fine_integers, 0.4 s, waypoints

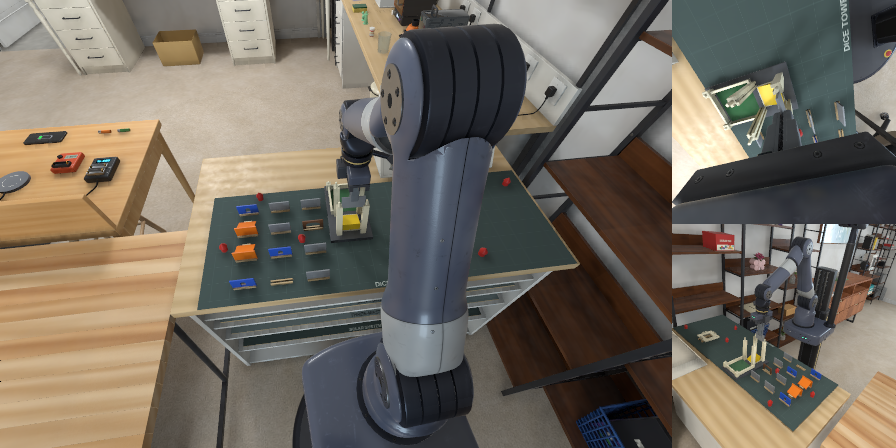R 496 -26 189, 0 0 -100, -99 12 -1, 3. Base. Camera 13 136 747, 58 -14 -80, -23 -97 0
49630,-2610,18923,-20804,23525,-91,280,0,0,0

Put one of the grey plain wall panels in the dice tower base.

49598,-2560,16422,-20909,23630,236,490,2,18,4
